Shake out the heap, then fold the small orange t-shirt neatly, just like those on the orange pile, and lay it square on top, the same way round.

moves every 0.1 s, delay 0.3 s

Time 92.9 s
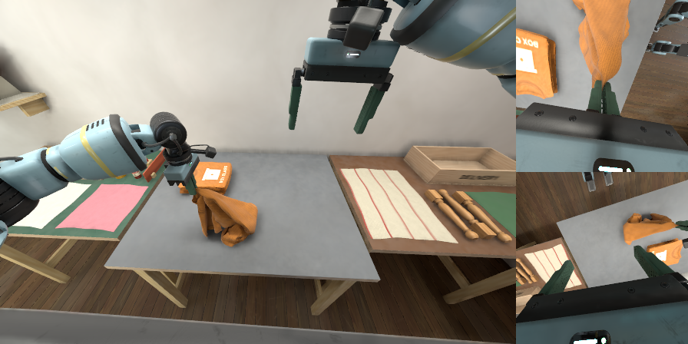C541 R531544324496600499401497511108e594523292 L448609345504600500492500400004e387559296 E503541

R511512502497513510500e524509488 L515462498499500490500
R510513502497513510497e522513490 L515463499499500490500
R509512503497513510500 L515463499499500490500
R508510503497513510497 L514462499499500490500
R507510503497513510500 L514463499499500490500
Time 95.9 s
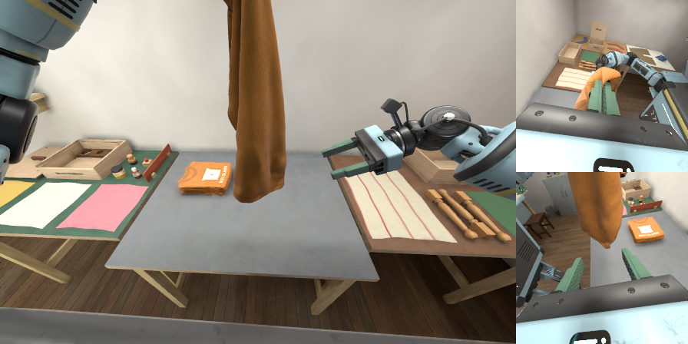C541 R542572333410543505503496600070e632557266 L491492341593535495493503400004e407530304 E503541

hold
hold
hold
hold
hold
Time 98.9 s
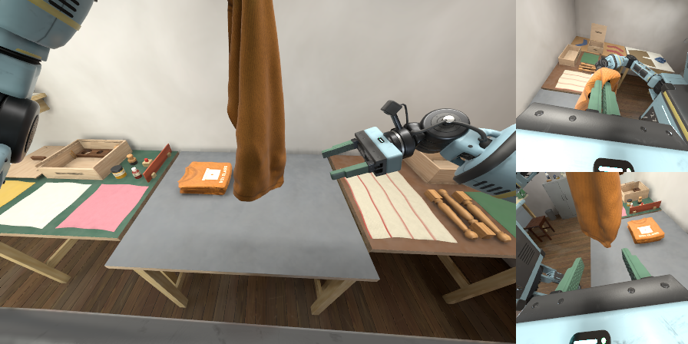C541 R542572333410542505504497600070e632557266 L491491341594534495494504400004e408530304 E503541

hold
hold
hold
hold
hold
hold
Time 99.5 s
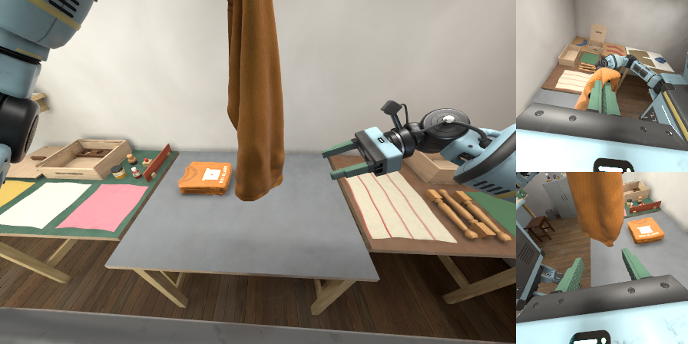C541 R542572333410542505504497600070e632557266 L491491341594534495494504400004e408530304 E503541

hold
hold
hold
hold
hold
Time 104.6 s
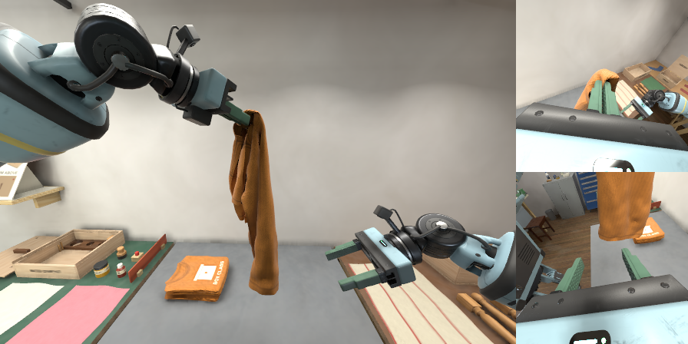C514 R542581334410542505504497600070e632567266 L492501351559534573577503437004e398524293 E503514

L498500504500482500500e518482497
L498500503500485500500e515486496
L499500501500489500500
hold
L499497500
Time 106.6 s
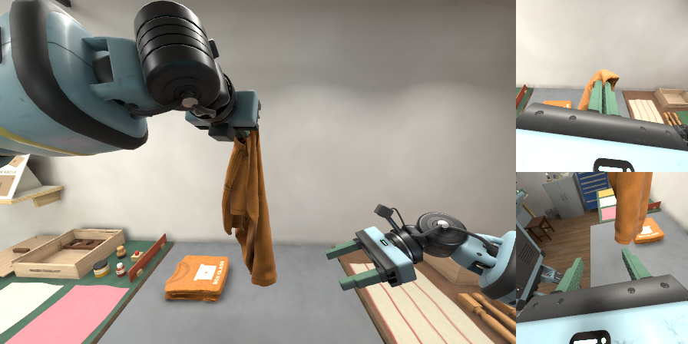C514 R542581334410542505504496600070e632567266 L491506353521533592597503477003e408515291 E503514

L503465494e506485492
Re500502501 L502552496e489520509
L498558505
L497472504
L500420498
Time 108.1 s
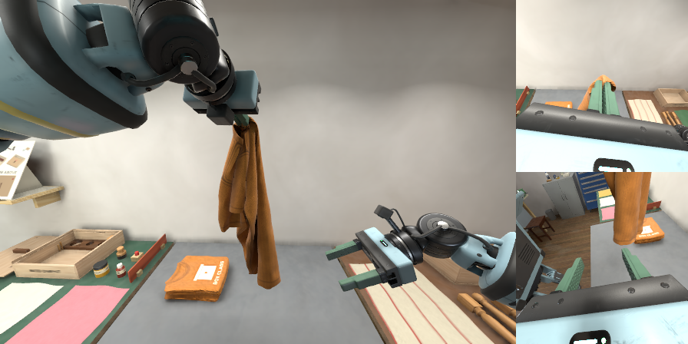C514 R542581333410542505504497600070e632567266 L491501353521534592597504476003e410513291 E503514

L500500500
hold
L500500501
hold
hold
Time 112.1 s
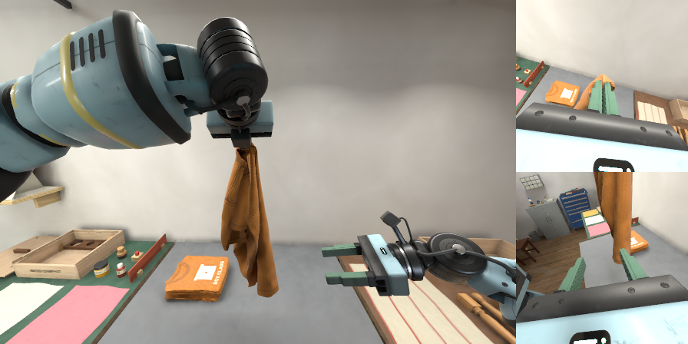C514 R536578334408529528527494596058e636568260 L491515358497549587600498505003e421512294 E503514

R493495501502510506497 L501521506493487498500
R493495500502510506500 L501521506493487499500
R493495500502510506500 L501520505493488499500
R493495500502509506500 L501518504494489498500
R494494499502508506500e495467506 L500517504494490498500e517503501
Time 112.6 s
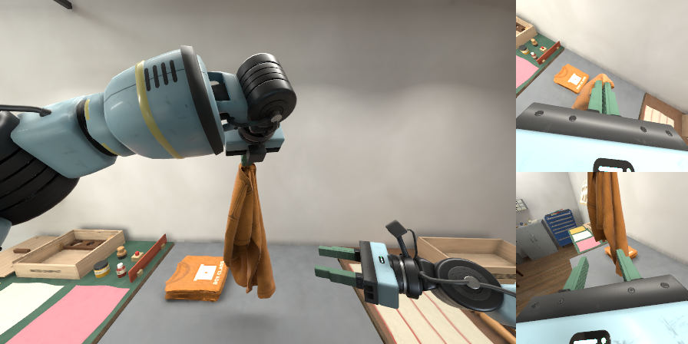C514 R533575335413517546546495588052e637567257 L491527362479560577596496529003e431515297 E503514

R495496500501508505495e494474506 L500517504494490498500e517499500
R495497501501510505500 L502519505494489498500e519499498
R496495501502509505500 L502516504494489499500e520501498
R497498500501507504500 L501513503495492499500
R498499500501505502500 L501508502497495499500
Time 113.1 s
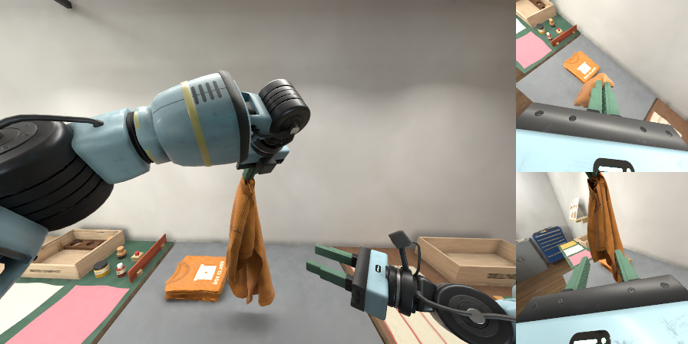C514 R529572334421505561561498580047e636552259 L492537364467570563588498548003e441517298 E503514

R498499500
hold
hold
hold
L500500500
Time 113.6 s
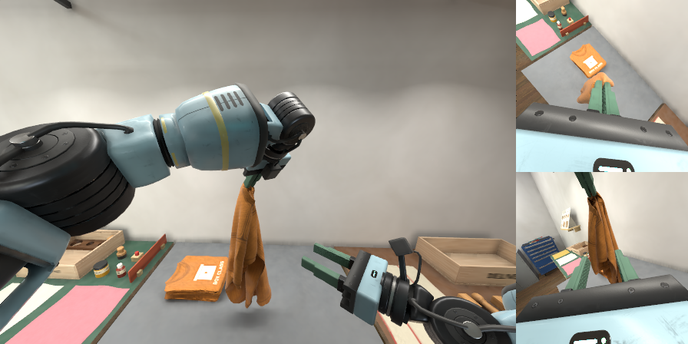C514 R528571334427500568568500573047e633547263 L492542365462574555582500558003e448518298 E503514

hold
hold
hold
hold
hold
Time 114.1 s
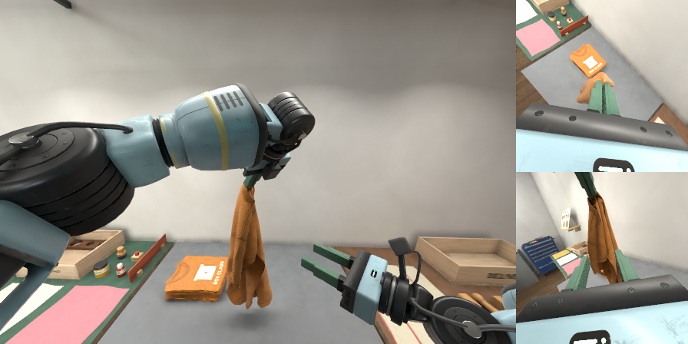C514 R528571334427500568568499573047e633547263 L492542365462574555582500557003e448518298 E503514

hold
hold
hold
hold
hold
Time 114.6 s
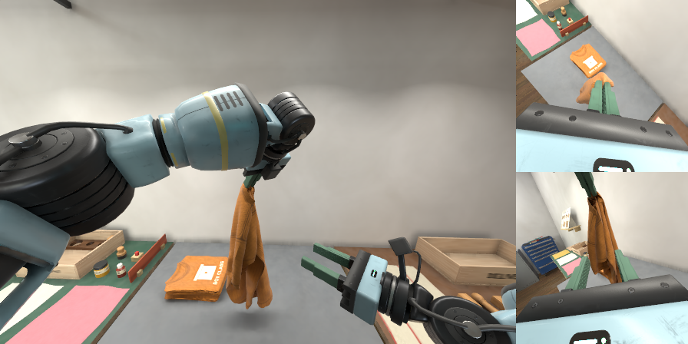C514 R528571334427500568568499573047e633547263 L492542365462574555582500557003e448518298 E503514

hold
hold
hold
hold
hold
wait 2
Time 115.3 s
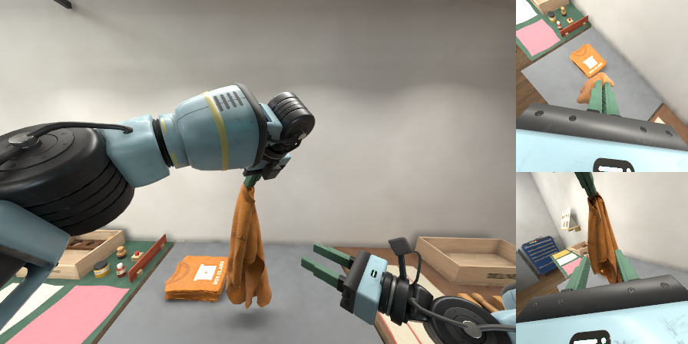C514 R528571334427500568568499573047e633547263 L492542365462574555582500557003e448518298 E503514

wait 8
R493500502499503500500
R485500504497506499500
R476500506496510498500e471475530 L500499500
R470501507495513497503e461470536
R467502507494514496500e449467538
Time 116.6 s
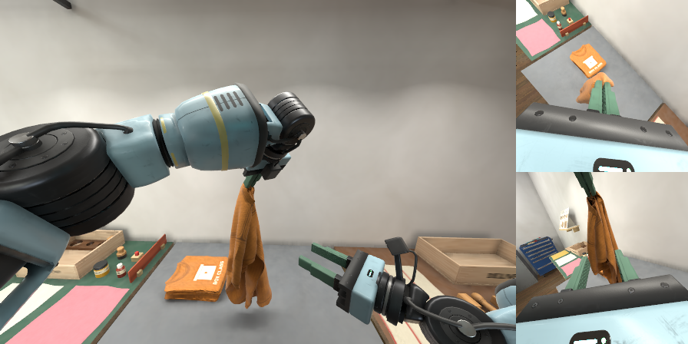C514 R525571335429501570570500571047e631546264 L492542365462574555582500557003e447518299 E503514

R467501507494514496500
R468502507493514496500
R469501507494514496500
R468500506494514496500
R469500506494513496503
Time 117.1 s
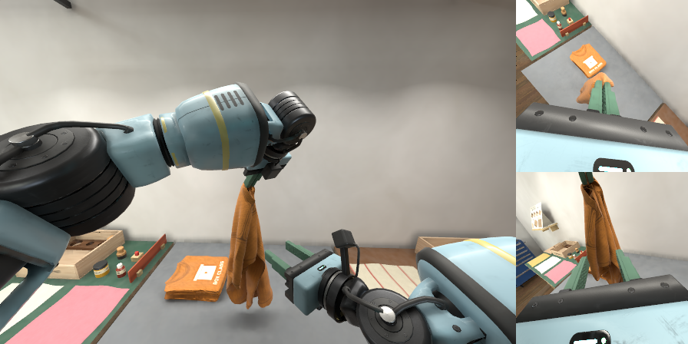C514 R509571339448513584585502553050e609530282 L492541365462574555582500557003e448518298 E503514

R475501504495511497500
R482501502496508498500
R491500501498504499500
hold
hold
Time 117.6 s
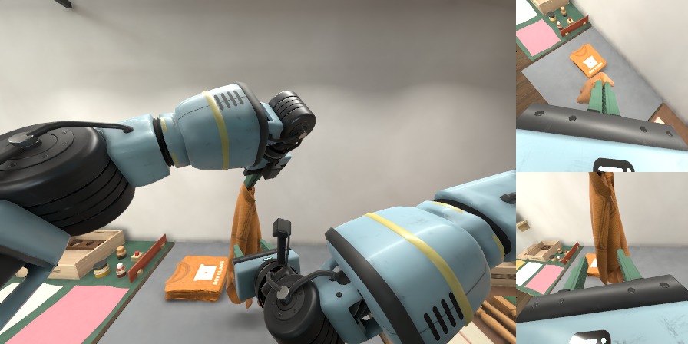C514 R494572342469525592595501531053e579520291 L492541365462574555582500557003e448518298 E503514

L500500500
hold
hold
hold
hold
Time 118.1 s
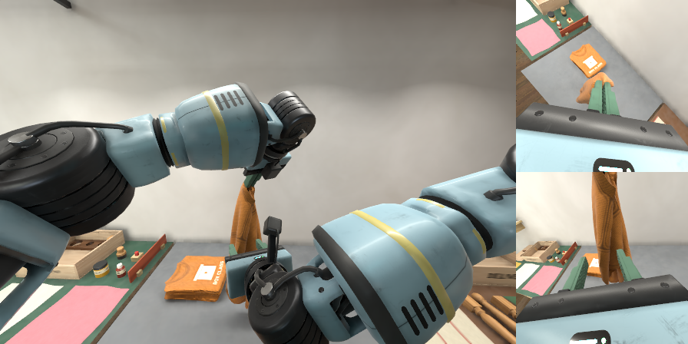C514 R492571342471526592596500530053e575519292 L492541365462574555582500557003e448518298 E503514

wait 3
R498501506e497499500
R497503513
R495505519
R493505523500500500497
R492506526
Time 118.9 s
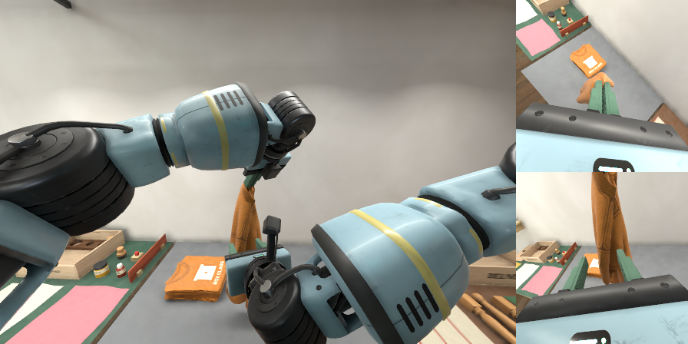C514 R492572344471526592596500530053e574519292 L492541365462574555582500557003e448518298 E503514

R493506525
R494505520
R496503514
R498501507
hold
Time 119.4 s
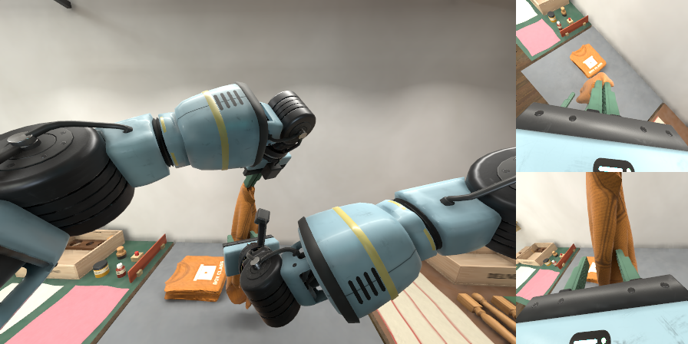C514 R488575356472526592596500529050e571524295 L492541365462574555582500557003e448518298 E503514

hold
R500500500500500500460
R500500500500500500460
R500500500500500500460
hold
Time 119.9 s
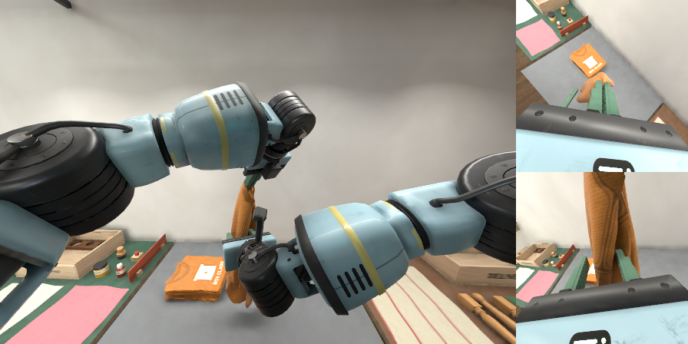C514 R487575359471526592596500530047e570525296 L492541365462574555582500557003e448518298 E503514

hold
hold
hold
hold
hold
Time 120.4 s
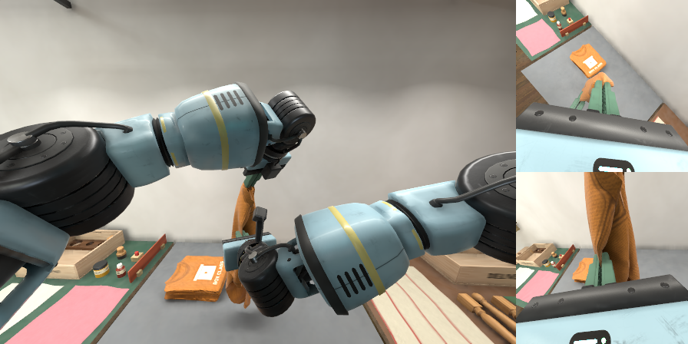C514 R487575359471526592596500529003e570525296 L492541365462574555582500557003e448518298 E503514

hold
hold
hold
hold
hold
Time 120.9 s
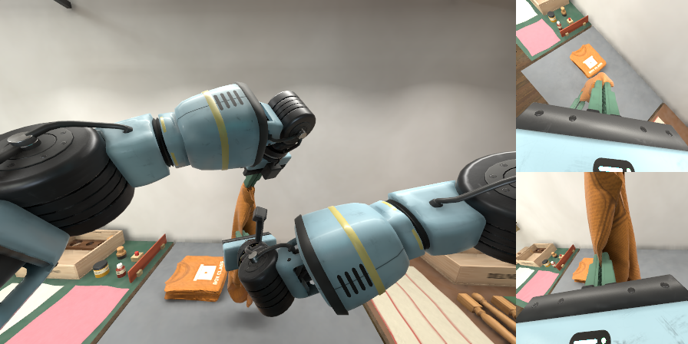C514 R487575359471526592596500529003e570525296 L492541365462574555582500557003e448518298 E503514

hold
hold
hold
hold
hold
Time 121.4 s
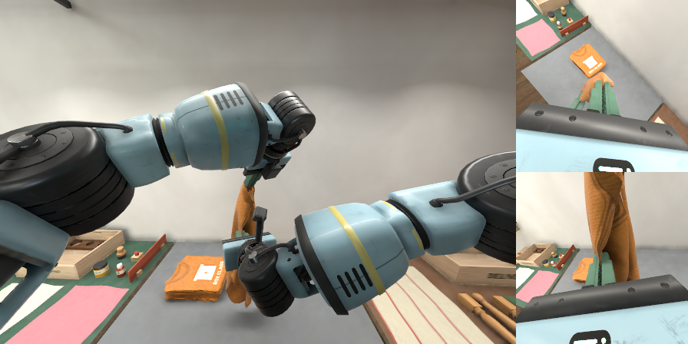C514 R488575359471526592596500529003e570525296 L492541365462574555582500557003e448518298 E503514

hold
hold
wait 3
R500500500501499499500 L497500501500503500500
R500500501501497498500 L495500503501508500500
R500500501501494497500 L492500505501512500500
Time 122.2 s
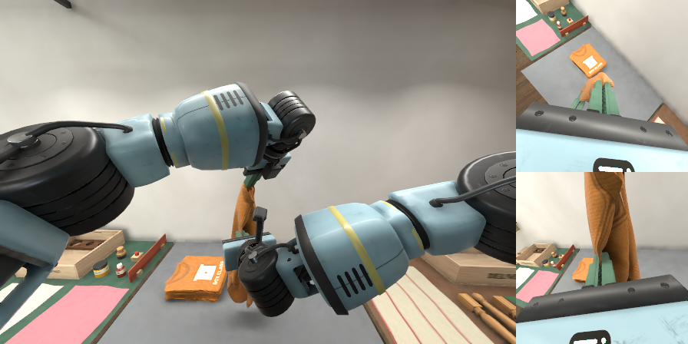C514 R487575359471526592596500529003e570525296 L492541365462574555582500557003e448518298 E503514

R502499501501493496500 L490500505501515500500
R503499501502492496500 L490501506501517501500
R503499501502492496500 L490500506502517501500
R504498500502492497500 L491500505502516500500
R505497500502492496500 L492500504501517500500
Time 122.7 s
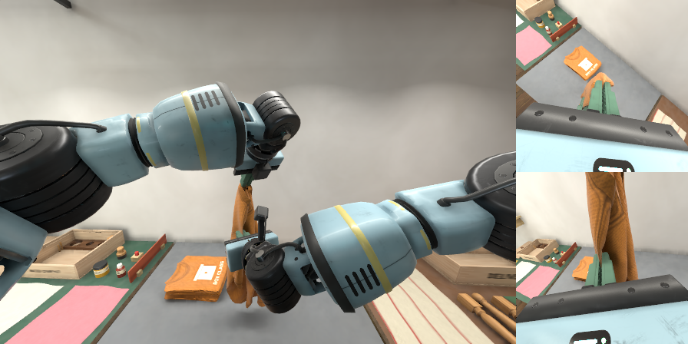C514 R488575360466526590593496536003e573525295 L489541367471574561590499543003e438518299 E503514

R505498500502492496500e512494494 L494500503501517500500
R505498499501492496500e512495494 L495499503501517500500
R506497499501492496500e513496494 L495499502501517500500
R507497499501493495500e513494493 L496501501501517500500
R508495498501493493500 L498500500501517500500
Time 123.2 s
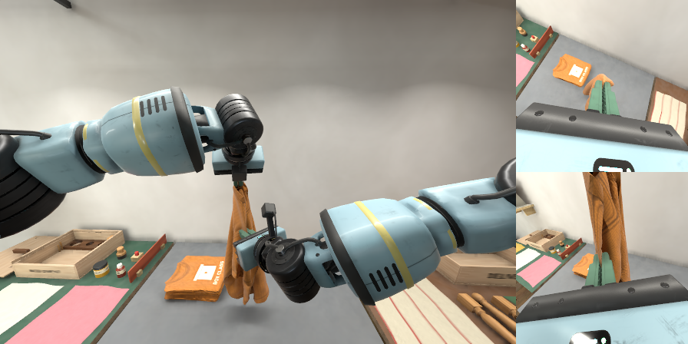C514 R490574360455525585586487549003e580524293 L485542369492572569599500512003e422520299 E503514

R510493497501494492500 L498500500501517500500
R512491497500494492500 L498500500500517500500
R513489498500494492500 L498500499500516499500
R514486498500494491500 L499500499500517499500
R514486497500494491500 L499501499500517500500
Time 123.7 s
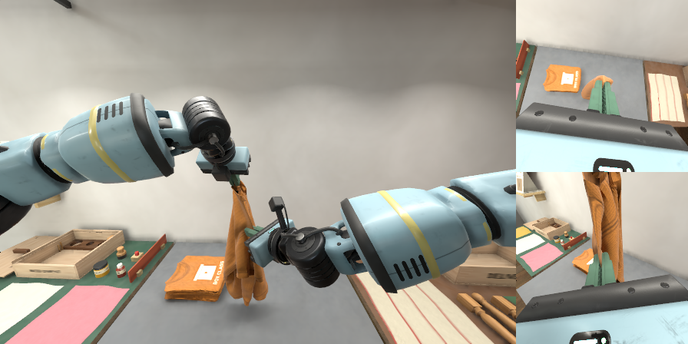C514 R494572359447529579577477560003e586519289 L483542370514571569598500480003e409525299 E503514

R513485497500495492500 L499499499501517500500
R513485497500494492500 L501500498500517500500e490507498
R512485497501493491500 L501500498500514499500
R511486497503492490500 L502501499501512499500
R510486498505490489500 L501502499501511499500
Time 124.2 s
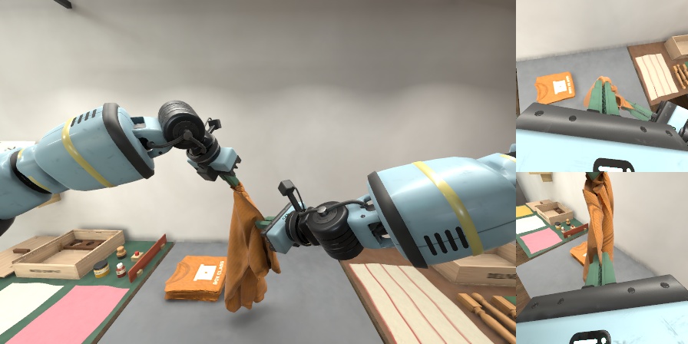C514 R502565358444538573565466568003e589508278 L482542370535571561587500450003e402531298 E503514

R510485498506489489500 L501502498501510499500
R510484498507489489500 L501504497501509499500
R510484497507489489500 L502505496501509499500
R510483498507489489500 L502505496501509499500
R509482498506489489500 L502506496501509498500
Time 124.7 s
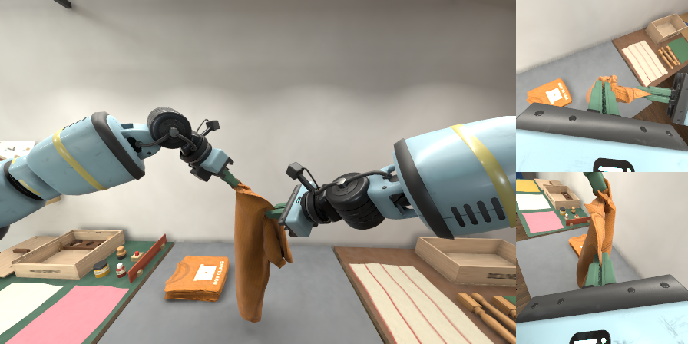C514 R508556356440544566545450574003e589499269 L483543368549570552573500431003e399535298 E503514

R509482498506489489500 L502507495501509498500
R508483497506489490500 L502507495501508499500
R507486498505491492500 L501506496501507500500
R505489499504494494500 L501504497500505500500
R503494499502497497500 L500502499
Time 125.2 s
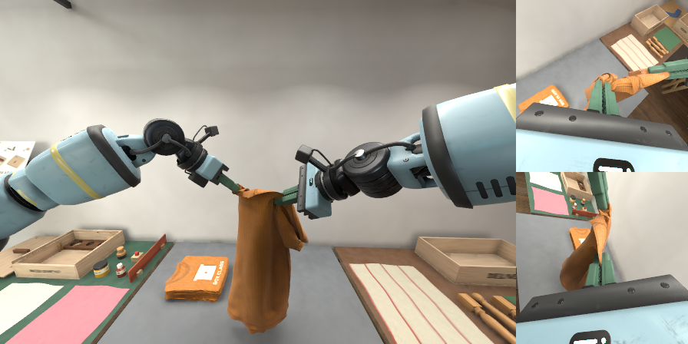C514 R513547355437550559517434574003e590496262 L484546366559567544560500420003e396541299 E503514

R501498500501499499500 L500501500500501500500
R500500500 L500501500
hold
hold
hold
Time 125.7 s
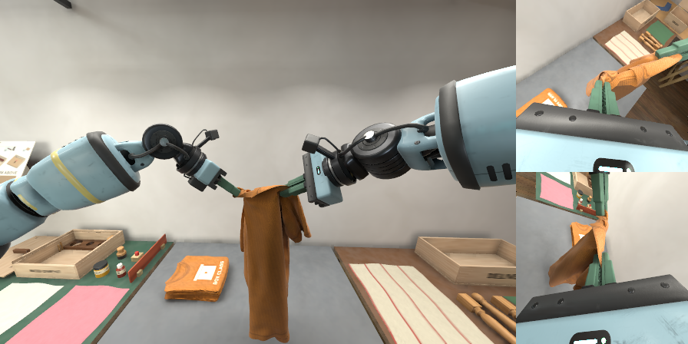C514 R515542354436553556504429571003e591495260 L485548365563567540553500415003e395543299 E503514

hold
hold
hold
hold
hold
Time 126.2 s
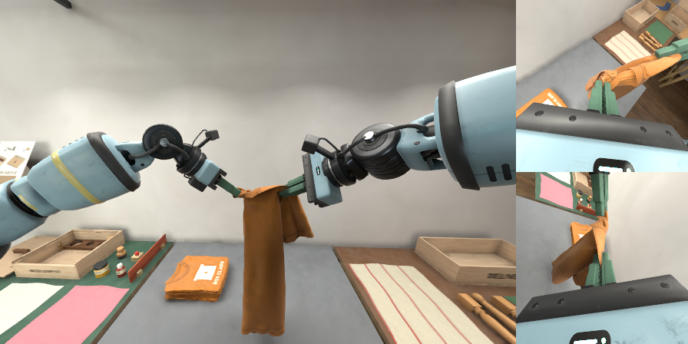C514 R515542354436552556504429570003e591495260 L485548365563567539553500415003e395543299 E503514

hold
hold
hold
hold
hold
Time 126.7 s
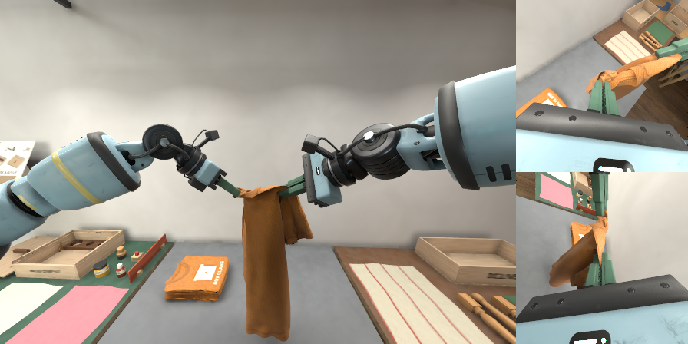C514 R515542354436552556504429571003e591495260 L485548365563567539553500415003e395543299 E503514

hold
hold
hold
hold
hold
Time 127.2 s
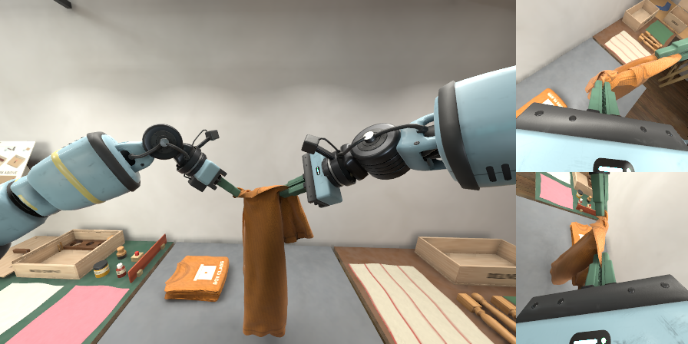C514 R515542354436552556504429571003e591495261 L485548365563567539553500415003e395543299 E503514

hold
hold
hold
hold
hold
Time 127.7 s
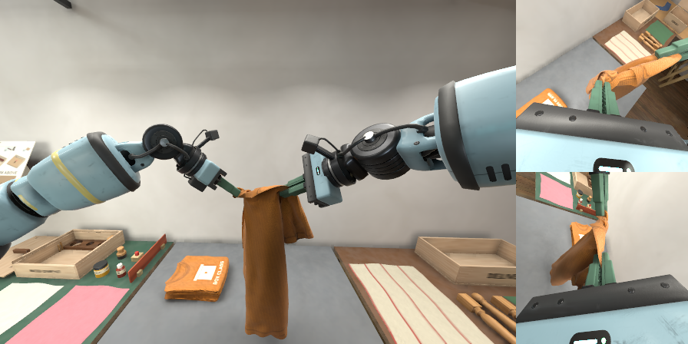C514 R515542354436552556504429571003e591495261 L485548365563567539553500415003e395543299 E503514

hold
hold
hold
hold
hold
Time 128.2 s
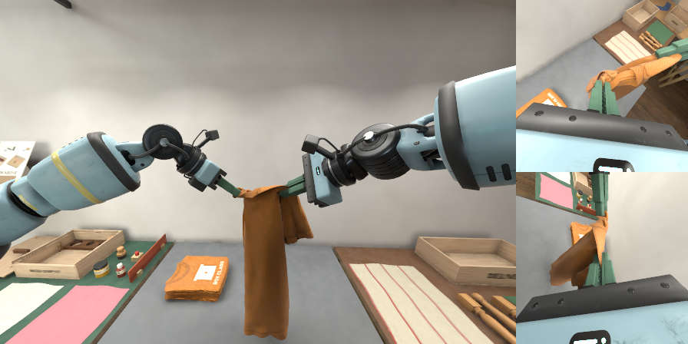C514 R515542354436552556504429571003e591495261 L485548365563567539553500415003e395543299 E503514

hold
hold
hold
hold
L500500500500500500540
